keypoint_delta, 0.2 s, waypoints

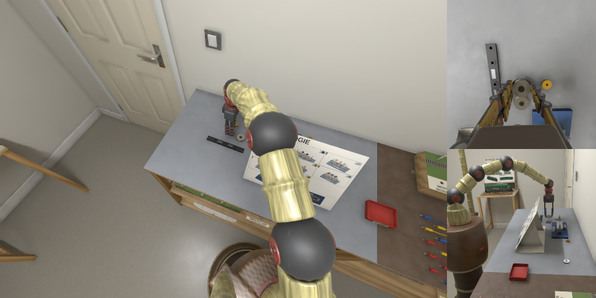R 44 830 592, 0 100 -1, 40 1 92, 42. Base. Camera 885, 0 87 49, 100 0 0

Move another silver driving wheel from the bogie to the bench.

R496524500502500509496500494 B500500500
